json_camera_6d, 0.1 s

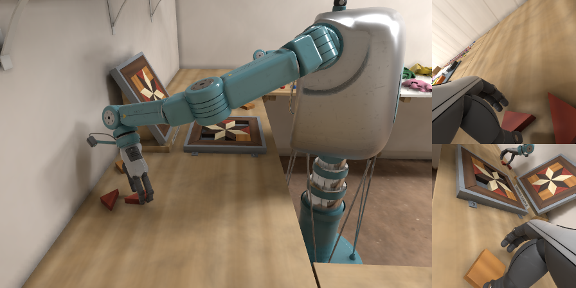R 153 -228 1448, 1 88 47, -75 31 -58, 68, tips 15 5 124, 21 88 125, 4 88 125. L -217 140 790, 0 88 47, -61 -37 70, 50, tips 15 -15 124, 21 -79 125, 4 -80 125. Base. Camera 519, 0 -88 -47
{"right": {"position": [0.153, -0.228, 1.448], "rotation": [0.660, 0.346, -0.667, -0.752, 0.312, -0.581], "gripper": 0.068, "thumb": [0.015, 0.005, 0.124], "index": [0.021, 0.088, 0.125], "middle": [0.004, 0.088, 0.125]}, "left": {"position": [-0.217, 0.140, 0.790], "rotation": [-0.793, 0.287, -0.538, -0.609, -0.369, 0.702], "gripper": 0.050, "thumb": [0.015, -0.015, 0.124], "index": [0.021, -0.079, 0.125], "middle": [0.004, -0.080, 0.125]}, "base": [0.000, 0.000, 0.000]}

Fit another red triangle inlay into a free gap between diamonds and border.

{"right": {"position": [0.153, -0.228, 1.448], "rotation": [0.659, 0.346, -0.667, -0.752, 0.311, -0.581], "gripper": 0.068, "thumb": [0.015, 0.005, 0.124], "index": [0.021, 0.088, 0.125], "middle": [0.004, 0.089, 0.125]}, "left": {"position": [-0.217, 0.145, 0.793], "rotation": [-0.793, 0.286, -0.538, -0.609, -0.369, 0.702], "gripper": 0.042, "thumb": [0.015, -0.021, 0.124], "index": [0.021, -0.074, 0.125], "middle": [0.005, -0.074, 0.125]}, "base": [0.000, 0.000, 0.000]}
